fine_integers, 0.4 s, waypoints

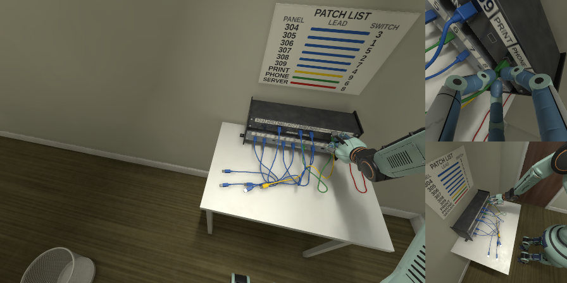R 595 -163 170, 80 3 -60, 28 -90 33, 8, tips 0 -9 147, 13 8 147, -10 6 147. Base. Camera 47 226 758, 61 13 -78, 21 -98 0
59543,-16317,17045,26006,6085,13060,817,0,-930,14654,1329,787,14678,-964,630,14716,0,0,0

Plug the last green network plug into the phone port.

59597,-16324,17051,26003,6083,13064,0,0,-773,14402,1297,808,14614,-282,-134,14324,3,0,-1
